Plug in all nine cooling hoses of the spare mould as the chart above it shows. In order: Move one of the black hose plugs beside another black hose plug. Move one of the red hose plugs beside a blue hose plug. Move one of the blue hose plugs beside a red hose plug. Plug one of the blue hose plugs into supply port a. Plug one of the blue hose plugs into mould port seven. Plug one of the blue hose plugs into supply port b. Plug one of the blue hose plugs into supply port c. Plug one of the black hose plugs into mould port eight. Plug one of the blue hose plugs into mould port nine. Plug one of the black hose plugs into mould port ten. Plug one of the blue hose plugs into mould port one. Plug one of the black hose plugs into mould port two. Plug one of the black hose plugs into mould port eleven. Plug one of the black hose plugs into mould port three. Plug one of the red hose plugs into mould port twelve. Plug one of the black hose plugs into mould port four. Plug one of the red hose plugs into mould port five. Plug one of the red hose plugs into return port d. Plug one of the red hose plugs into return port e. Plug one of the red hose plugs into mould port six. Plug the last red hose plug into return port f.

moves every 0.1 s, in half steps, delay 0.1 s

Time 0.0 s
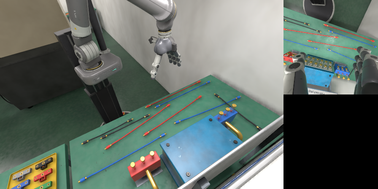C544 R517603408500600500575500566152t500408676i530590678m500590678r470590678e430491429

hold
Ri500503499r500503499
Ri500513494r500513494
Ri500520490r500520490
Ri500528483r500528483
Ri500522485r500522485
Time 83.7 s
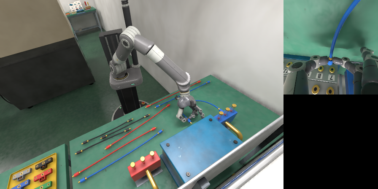C544 R553689377512589456589509544010t500482658i530599675m500515660r470594676e472570443

R520504471499494498500
R510502484
Rt500518489i500498501m500473483r500499500
Rt500515491i500497501m500478486r500496502
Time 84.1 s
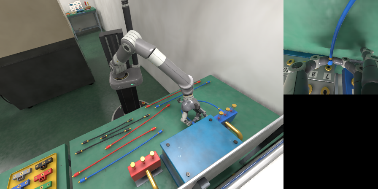C544 R558690372515589456587509548010t500482658i530599675m500515660r470594676e474574439

Rt500511494i500495502m500483491r500494502
Rt500510494i500497501m500485492r500497501
Ri500497501r500501500
R501498496r500504499
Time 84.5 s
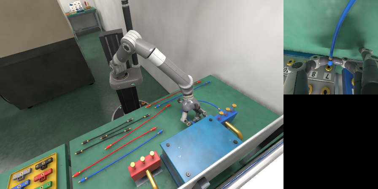C544 R558690372515589456587509548010t500482659i530595677m500515660r470589678e473574439

R503496489503498501500
R505496484i500501499r500502499
R505496482503500501500
R505498484
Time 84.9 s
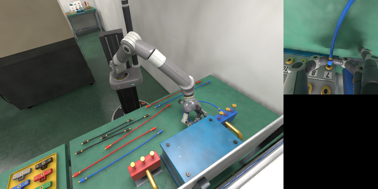C544 R558690369515589458587509549010t500482659i530593677m500515660r470593677e473575437

R505502482500496500500
R503504484500492500500
R502500487500490500500
R503498491499492498500t500511494m500484491
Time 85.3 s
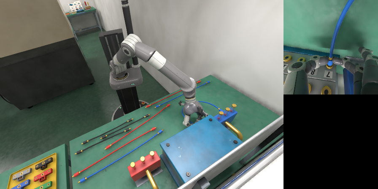C544 R559690366516590459585509552010t500482658i530594676m500515660r470594676e473578434

R502500493t500513493m500481489
Rt500514492m500478487
Rt500516490m500476484
Rt500518489m500472482
R503500495503498501500t500519488m500471480
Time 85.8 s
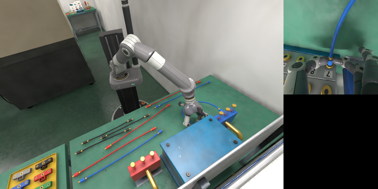C544 R559690365518589459584508554010t500482658i530594676m500515660r470594676e472578434

R506498492505494503500
R507500489505494503500
R510500484
R513500481
